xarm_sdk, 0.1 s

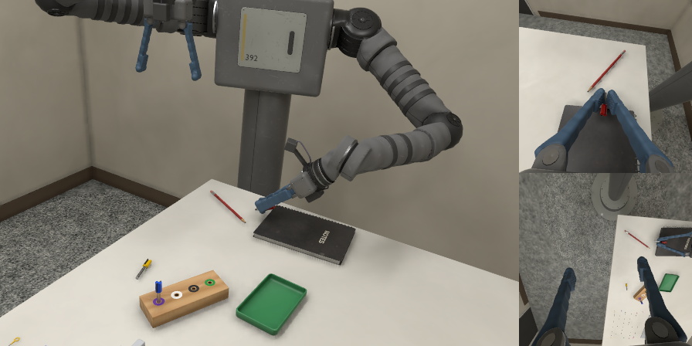R 354 -217 324, 0 0 -100, 13 99 0, 124. L 429 42 41, -20 -70 -69, -94 34 -7, 4. Camera 1349 80 574, -90 -5 -44, -10 99 9
right.set_servo_cartesian([354.4, -217.3, 323.8, 180.0, 0.0, 172.5])
right.set_gripper_position(850)
left.set_servo_cartesian([428.6, 41.8, 40.7, -174.0, -46.5, -114.0])
left.set_gripper_position(30)

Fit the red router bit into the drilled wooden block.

right.set_servo_cartesian([354.4, -217.4, 323.8, 180.0, 0.0, 172.5])
left.set_servo_cartesian([449.1, 34.6, 64.6, -165.6, -37.9, -124.7])
left.set_gripper_position(0)
